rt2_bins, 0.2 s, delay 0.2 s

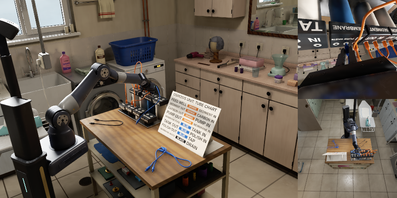R 812 -169 200, 73 9 -68, -13 99 0, 13. Base. Camera -859 -1200 935, 78 50 -37, 51 -86 -6

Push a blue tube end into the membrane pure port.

0 128 128 123 128 128 128 255 128 128 128
